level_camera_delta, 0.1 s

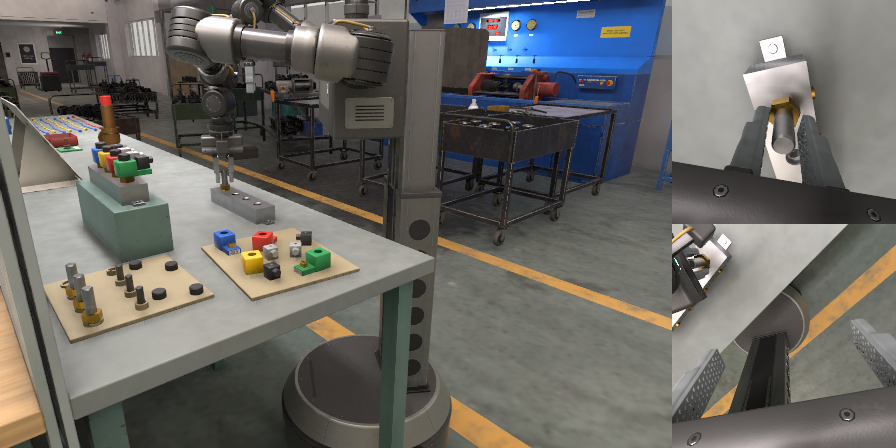R -254 89 1479, 0 100 0, -13 0 99, 110. L -317 328 1322, -1 100 0, 97 1 23, 26. Base. Camera 1253, 0 33 94, 100 0 0

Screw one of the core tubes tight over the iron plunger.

R500500500 L500500500500546500475 B500500500
